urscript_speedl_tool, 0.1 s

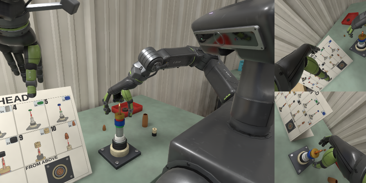R -60 257 551, 0 100 0, -96 0 27, 71, tips 15 3 125, 24 89 125, 6 89 125, -10 40 66, -22 40 59. L -239 111 376, -1 100 1, 42 1 -91, 96, tips 15 12 123, 21 -106 124, 4 -106 125, -13 -107 122, -28 -104 102. Base. Camera 429, 1 30 95, 100 -3 0

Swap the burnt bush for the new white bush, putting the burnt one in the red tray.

speedl(in_tool([0.019, -0.012, -0.001, 0.01, -0.01, -0.67]), a=5) # right
rq_move(83) # right
set_thumb([0.001, 0.011, 0.000]) # right
set_index([0.000, -0.023, 0.000]) # right
set_middle([0.000, -0.021, 0.000]) # right
set_ring([0.000, 0.000, 0.000]) # right
set_little([0.000, 0.000, 0.000]) # right
speedl(in_tool([0.000, 0.000, 0.000, 0.00, 0.00, 0.00]), a=5) # left
rq_move(0) # left
set_thumb([0.000, 0.000, 0.000]) # left
set_index([0.000, 0.000, 0.000]) # left
set_middle([0.000, 0.000, 0.000]) # left
set_ring([0.000, 0.000, 0.000]) # left
set_little([0.000, 0.000, 0.000]) # left
set_base([0.000, 0.000, 0.00])
